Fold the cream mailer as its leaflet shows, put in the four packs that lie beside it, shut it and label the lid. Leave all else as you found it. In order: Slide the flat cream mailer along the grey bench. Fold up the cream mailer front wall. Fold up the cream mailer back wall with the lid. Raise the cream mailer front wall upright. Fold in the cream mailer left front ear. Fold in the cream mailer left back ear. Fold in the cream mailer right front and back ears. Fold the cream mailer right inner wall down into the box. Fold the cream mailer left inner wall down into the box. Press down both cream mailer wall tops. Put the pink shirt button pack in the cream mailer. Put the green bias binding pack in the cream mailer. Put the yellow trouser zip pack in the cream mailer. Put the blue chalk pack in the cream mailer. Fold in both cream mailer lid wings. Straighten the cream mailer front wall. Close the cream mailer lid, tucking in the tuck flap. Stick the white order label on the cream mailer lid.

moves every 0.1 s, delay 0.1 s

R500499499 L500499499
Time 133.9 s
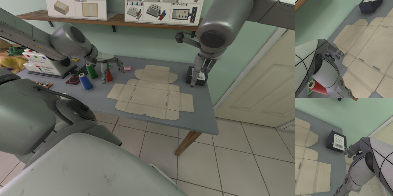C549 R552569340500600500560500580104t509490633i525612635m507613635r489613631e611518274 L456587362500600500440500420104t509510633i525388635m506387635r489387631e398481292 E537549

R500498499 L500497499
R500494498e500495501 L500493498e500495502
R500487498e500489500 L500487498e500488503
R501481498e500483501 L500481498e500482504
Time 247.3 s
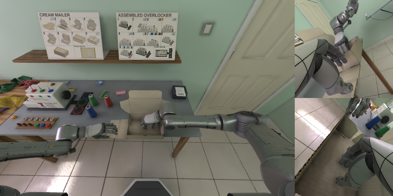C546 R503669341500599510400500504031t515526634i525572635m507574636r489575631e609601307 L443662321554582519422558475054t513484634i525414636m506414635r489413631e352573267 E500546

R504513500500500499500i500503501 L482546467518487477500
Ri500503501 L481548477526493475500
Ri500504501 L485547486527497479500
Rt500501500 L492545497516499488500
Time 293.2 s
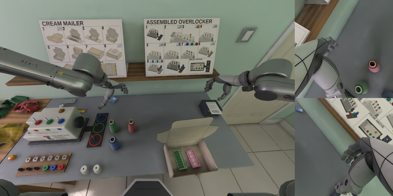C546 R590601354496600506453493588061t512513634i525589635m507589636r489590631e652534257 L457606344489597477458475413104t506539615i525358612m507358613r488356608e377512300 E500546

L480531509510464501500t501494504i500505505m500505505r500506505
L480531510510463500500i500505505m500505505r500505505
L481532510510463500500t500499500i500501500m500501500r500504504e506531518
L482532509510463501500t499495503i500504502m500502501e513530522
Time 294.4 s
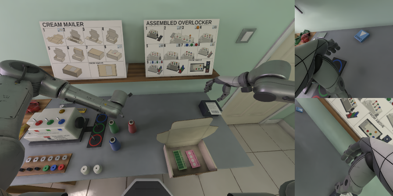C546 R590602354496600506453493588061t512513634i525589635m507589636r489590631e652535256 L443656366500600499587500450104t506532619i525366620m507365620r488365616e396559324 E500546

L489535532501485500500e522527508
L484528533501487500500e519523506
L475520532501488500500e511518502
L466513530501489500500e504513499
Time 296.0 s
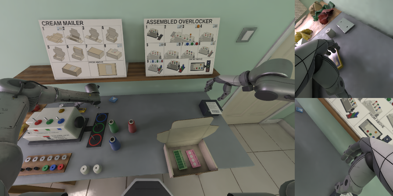C546 R590601354496600506453493588061t512513634i525589635m507589636r489590631e652534256 L377670386500600499600500500104t506532619i525366619m507365620r488365616e384567315 E500546

L499499499
hold
hold
hold
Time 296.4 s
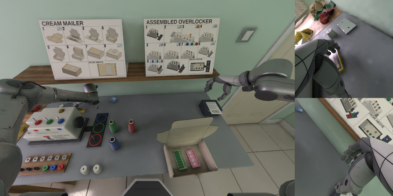C546 R590601354496600506453493588061t512513634i525589635m507589636r489590631e652534256 L377670386500600499600500500104t506532619i525366619m507365620r488365616e384567315 E500546

L500499498
L500498498
hold
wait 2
L487500496
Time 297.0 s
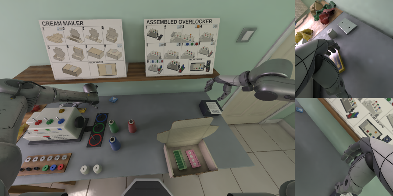C546 R590601354496600506453493588061t512513634i525589635m507589636r489590631e652534256 L377670386500600500600500500104t506532619i525366619m507365620r488365616e384567315 E500546

L473500493
L466499492
L468499493t500499503i500501502m500503502r500503502
L472500494t500494506i500505504m500506504r500506505
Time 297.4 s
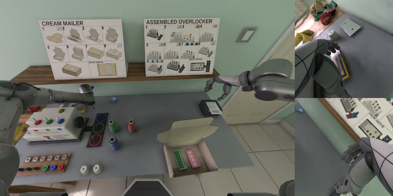C546 R590601354496600506453493588061t512513634i525589635m507589636r489590631e652534256 L368670384500600499600500500104t506532619i525366619m507365620r488365616e380567312 E500546

L477501495i500505504m500506504e497501497
L486500497t500495503i500506505m500505504r500506504
Li500504503m500503503
hold
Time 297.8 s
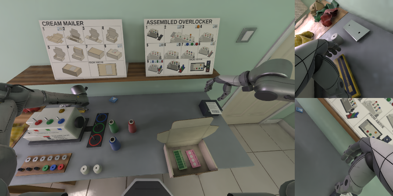C546 R590601354496600506453493588061t512513634i525589635m507589636r489590631e652534256 L358671382500600499600500500104t507527625i525371624m507371625r488371621e378567310 E500546

Lt500497501i500503502m500503502r500502502
L500499499t501494501i500506504m500506504r500505504
Lt501492503i500509506m500509506r500508506
Lt501490505i500511507m500510506r500511506
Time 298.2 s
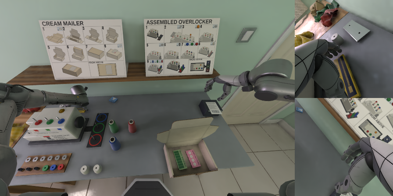C546 R590601354496600506453493588061t512513634i525589635m507589636r489590631e652534256 L358671382500600499600500500104t507522627i525375627m507375628r488375624e378567310 E500546

Lt501490506i500511506m500511505r500511505
Lt501495503i500507503m500506503r500511503
Lt499505497i500504501m500500499r500499500
Lt499498500i500504501m500500499r500498500
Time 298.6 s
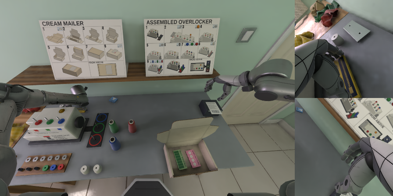C546 R590601354496600506453493588061t512513634i525589635m507589636r489590631e652534256 L358671382500600500600500500104t508517630i525385634m507385635r488386630e377567310 E500546

Lt499491502i500504501m500501499r500501501
Lt500495501i500499499m500501500r500501500
Lt500496501r500501500
Lt499498500m500499500r500503501
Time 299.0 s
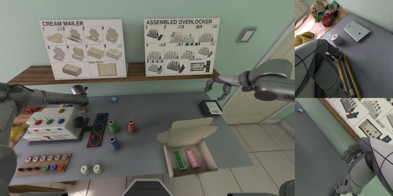C546 R590601354496600506453493588061t512513634i525589635m507589636r489590631e652534257 L358671382500600500600500500104t508518630i525388635m507386634r489387631e377567310 E500546

Lt499497501r500499500
Lt500497501i500499499r500503501
hold
Lt500497501r500502500
Lt500499500r500499500
Lt500501500
Lt500501499m500499499r500498500
Lt500501499i500498499m500498499
Lt500501499i500497499m500498499r500498499
Lt500502498i500492497m500496498r500496498
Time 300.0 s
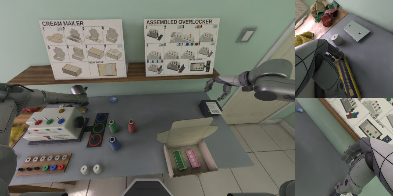C546 R590601354496600506453493588061t512513634i525589635m507589636r489590631e652534256 L358671382500600500600500500104t508521628i525388635m507384633r488386631e377567310 E500546

Lt500504497i500487493m500494496r500492495
Lt500503498i500488492r500491494
Lt500501499i500494495m500496498r500494496
Lt500501500i500497497
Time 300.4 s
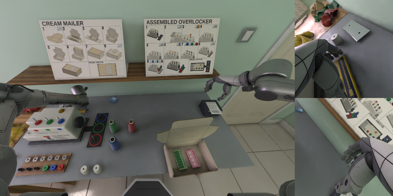C546 R590601354496600506453493588061t512513634i525589635m507589636r489590631e652534256 L358671382500600499600500500104t507522627i525376630m507378629r488377625e378567310 E500546

Li500501500
L500499499500500501500t500501500
L501500499501500503500t500499501
L502500499501500504500
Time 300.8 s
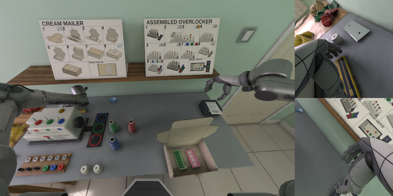C546 R590601354496600506453493588061t512513634i525589635m507589636r489590631e652534256 L358671382500600499600500500104t507522626i525376628m507377629r488376625e378567310 E500546

L502500499500500503500t500499500
Lt500499500
hold
Li500502501m500501501r500502501
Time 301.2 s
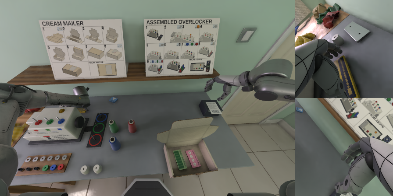C546 R590601354496600506453493588061t512513634i525589635m507589636r489590631e652534256 L359671382496600500600504500104t508521627i525377628m507377629r488376625e379568310 E500546

Lt500496502i500506504m500505504r500505503
Lt501493504i500509505m500508505r500508505
Lt501490506i500510506m500511505r500510505
Lt501494504i500508504m500506503r500511504
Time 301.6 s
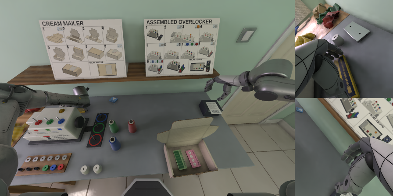C546 R590601354496600506453493588061t512513634i525589635m507589636r489590631e652534256 L359671382496600500600504500104t508517629i525383632m507382633r488382629e379568310 E500546

Lt499504497i500501500m500500499r500505502
Lt499497499i500503500m500501499r500499500
Lt499489502i500506501m500503499r500502501
Lt499486504m500504501r500499500
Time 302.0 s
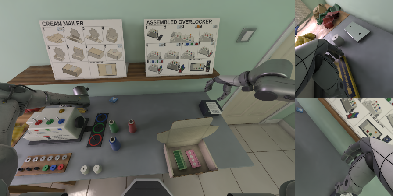C546 R590601354496600506453493588061t512513634i525589635m507589636r489590631e652534256 L359671382495600500600505500104t508518629i525386633m507385633r488385631e379568310 E500546

Lt500484504i500510504m500508503r500501500
Lt500485503i499512505m500509503r500502501
Lt499486502i499514504m500511502
Lt499488501r501503501
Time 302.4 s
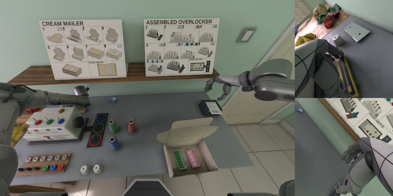C546 R590601354496600506453493588061t512513634i525589635m507589636r489590631e652534256 L359671382495600500600505500104t508514631i525385634m507384635r488385631e378568311 E500546

Lt499488502i499513504r501504501
L500498499t499488501
L504495499t499487502
L522495504t499487502i499511503
L542499508t499488502i500510502m500508501r500502500
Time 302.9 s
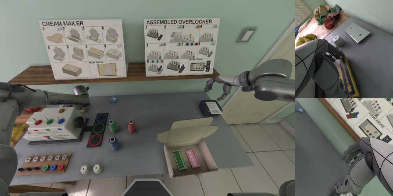C546 R590601354496600506453493588061t512513634i525589635m507589636r489590631e652534256 L359669382495600500600505500104t509510631i524390636m507388635r489388632e378567310 E500546

L556500511t499489502i500506501m500510501e524504518
L560501509500502499500t499490502m500512501e527503521
L563502507499506499500t499504501i501492498m499500500r499501500
L565502504499510499500i501490497m500497500
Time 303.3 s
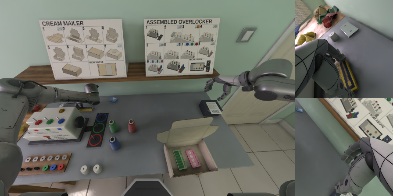C546 R590601354496600506453493588061t512513634i525589635m507589636r489590631e652534256 L382669387494600500600506498086t510500634i524401638m507395636r489390632e388567318 E500546

L565502502500512499500t499505500i501489496e523503514
L565501500500512498500i501490496m500498500e524502514
L565500496500512498500i501491496e524502513
L563499492500512499500i501492496e522504511
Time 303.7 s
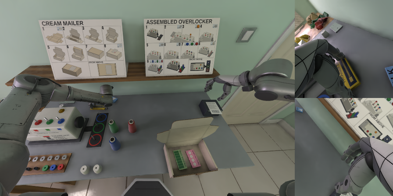C546 R590601354496600506453493588061t512513634i525589635m507589636r489590631e652534256 L406669388495600501599506484098t509506634i525394637m507391635r488391632e395567322 E500546

L560498486500513499500i500495498m500501500e520502510
L556497480499514499500i500497499m500502500e517500508
L550492472500517499500i500498499m500502500e509495505
L542490466500519499500e501491502
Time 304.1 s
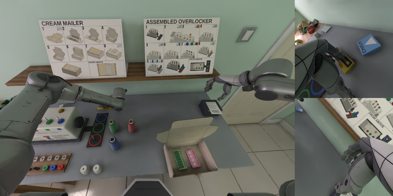C546 R590601354496600506453493588061t512513634i525589635m507589636r489590631e652534256 L430668383495600502594505466099t509506634i525391636m506391635r488391632e402567326 E500546

L524492475500513499500e498495500
L508496489
Lt500499500
hold
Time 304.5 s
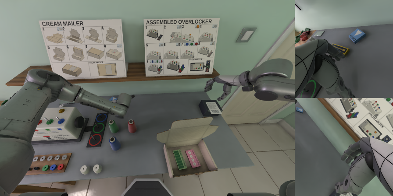C546 R590601354496600506453493588061t512513634i525589635m507589636r489590631e652534257 L442665374496600503586505450098t509506634i525393636m506392635r488391632e402565327 E500546

hold
hold
hold
Lt500502500
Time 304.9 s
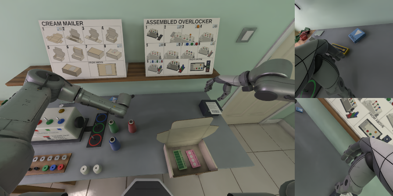C546 R590601354496600506453493588061t512513634i525589635m507589636r489590631e652534256 L442665374496600502586505450097t509505634i525393636m506392635r488391632e402565326 E500546

Lt500503499m500498500r500499500
Lt499504499i500495498m500496500r500497500
Lm500496500r500496500
hold
hold
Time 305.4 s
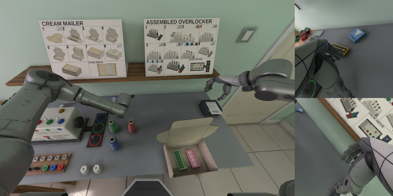C546 R590601354496600506453493588061t512513634i525589635m507589636r489590631e652534256 L442665374496600502586505450104t509510633i524393636m506388635r488387632e402565326 E500546

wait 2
L492498508499512499500t501494501i501498499m500504500r500503500
L484497517498525498500t501491501i501501499m500507500r500507500
L479496520498531498500t502489501i500504499m500510500r500509500e473484488
L478497519499531498500t502489500i500504498m500510500r500510500e474485487
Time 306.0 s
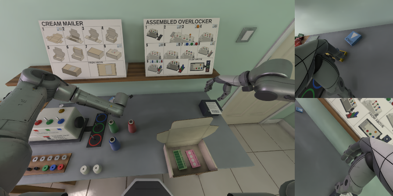C546 R590601354496600506453493588061t512513634i525589635m507589636r489590631e652534256 L438665378498600501573502432092t510503634i525397637m506393635r488392632e395561323 E500546

L475497517500530498500t502490500i500503498m500511500r500510500e473488485
L472498514500529498500t502491500i500504499m500511500r500511500e471491482
L467500510500528499500t502491500i500507500m500511500r500511500e471494480
L464501507500527499500t501491500i500510500m500510500r500511500e472497479
